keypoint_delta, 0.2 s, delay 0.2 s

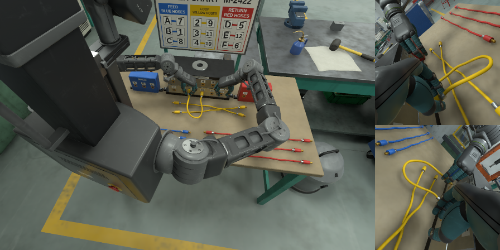R 197 731 733, 0 99 16, -99 -2 15, 28, tips 15 25 124, 24 69 125, 6 68 125, -10 40 66. L 7 742 751, 2 100 6, -99 2 10, 11, tips 14 -30 125, 24 -54 125, 7 -57 126, -10 -42 56. Base. Camera 1652, 0 82 58, 100 0 0

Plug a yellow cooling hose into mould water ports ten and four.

R579485493493502471505502481t500499500i500500500m500500500r500500500 L571476492512499501491500501t502483495i498506498m499508496r500500501 B500500500
